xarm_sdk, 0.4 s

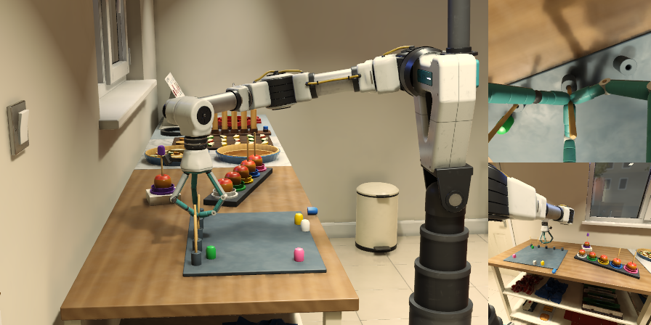R 641 -31 851, 0 0 -100, -77 -64 0, 2, tips 0 -6 167, 7 4 167, -7 4 167. Base. Camera 571 1597 1379, -3 -98 -22, -100 3 -1
arm.set_servo_cartesian([641.4, -30.8, 850.7, -180.0, 0.1, -50.0])
arm.set_gripper_position(10)
arm.move_thumb(0.0, -6.3, 166.9)
arm.move_index(6.7, 3.9, 167.1)
arm.move_middle(-7.2, 4.0, 167.1)
base.move(0.0, 0.0, 0.0)

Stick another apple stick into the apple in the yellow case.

arm.set_servo_cartesian([641.5, -31.6, 867.4, -180.0, 0.1, -50.0])
arm.set_gripper_position(0)
arm.move_thumb(0.0, -4.0, 165.5)
arm.move_index(3.2, 2.3, 165.1)
arm.move_middle(-3.5, 2.5, 165.0)
base.move(0.1, 0.0, 0.0)
